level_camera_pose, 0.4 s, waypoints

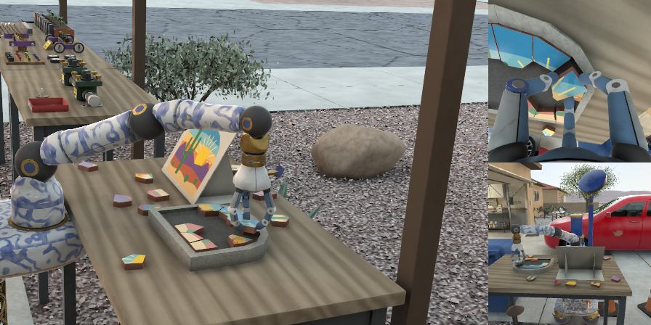R 49 635 1547, -1 100 0, 20 0 -98, 39, tips 0 -29 146, 22 13 146, -25 13 146. Base. Camera 709, 2 30 95, 100 -6 0
R512659637499600500520500402039t500500500i500500500m500500500 B500500500

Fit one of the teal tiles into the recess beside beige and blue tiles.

R513659637500600500518500402025t500517493i483488492m520486490
